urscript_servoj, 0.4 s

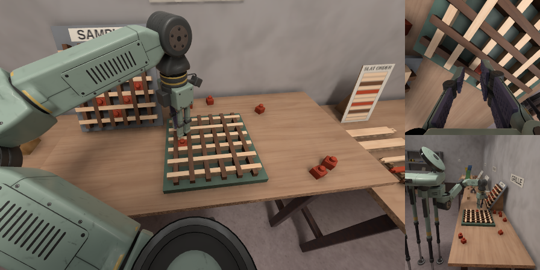R joints -68 112 65 118 59 102 -4, 587 19 85, -2 3 -100, -81 -59 0, 27. Torso joints 506. Base. Head -7 47. Camera 235 -10 415, 68 -8 -73, -12 -99 0
servoj([-1.1891, 1.9483, 1.1355, 2.0643, 1.0255, 1.7748, -0.0710])
rq_move(197)
set_torso([0.506])
set_base([0.000, 0.000, 0.0000])
set_head([-0.1228, 0.8186])

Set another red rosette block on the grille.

servoj([-0.9040, 1.9469, 1.3010, 1.6873, 1.2435, 1.9203, 0.5220])
set_head([-0.1248, 0.8191])
